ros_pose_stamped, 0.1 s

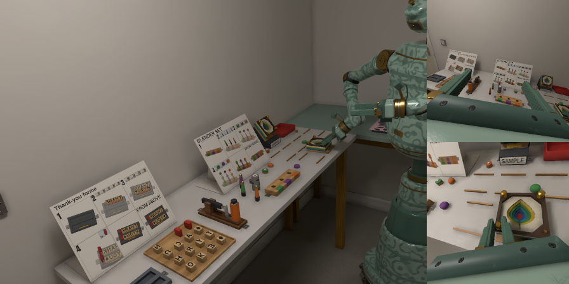R 311 -377 64, 68 -35 -64, -45 -89 0, 15. L 466 193 434, 79 -60 -7, -61 -79 -11, 110. Base. Camera 1123 1280 837, -11 -92 -37, -98 16 -12
right_pose: {position: {x: 0.3107, y: -0.3769, z: 0.0644}, orientation: {x: 0.881, y: -0.209, z: 0.412, w: 0.100}}
right_gripper: {position: 0.0149}
left_pose: {position: {x: 0.4657, y: 0.1932, z: 0.4341}, orientation: {x: 0.679, y: -0.272, z: 0.657, w: 0.181}}
left_gripper: {position: 0.1100}
base: {forward: 0.0000, left: 0.0000, turn_left: 0.000}

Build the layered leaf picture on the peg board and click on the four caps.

right_pose: {position: {x: 0.3101, y: -0.3774, z: 0.0572}, orientation: {x: 0.882, y: -0.209, z: 0.410, w: 0.100}}
right_gripper: {position: 0.0000}
left_pose: {position: {x: 0.4657, y: 0.1929, z: 0.4342}, orientation: {x: 0.679, y: -0.272, z: 0.658, w: 0.181}}
base: {forward: -0.0002, left: -0.0002, turn_left: 0.000}
